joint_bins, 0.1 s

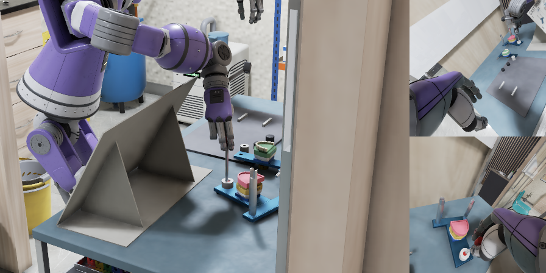R joints 126 62 -123 113 57 -93 142, 465 -375 128, 13 -1 -99, 10 -100 2, 9, tips 15 35 124, 23 59 125, 6 59 125, -10 40 66. L joints 82 72 -37 113 96 -79 -7, 448 265 292, 0 0 -100, -71 71 0, 39, tips 15 -20 124, 24 -73 125, 7 -74 126, -10 -41 66. Torso joints 467. Base. Camera 647 -1857 798, -15 90 -40, 99 16 0

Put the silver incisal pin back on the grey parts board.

128 129 128 130 126 128 130 24 128 128 128 128 128 128 128 128 128 128 128 128 128 128 128 128 128 128 128 103 128 128 128 128 128 128 128 128 128 128 128 128 128 128 128 128
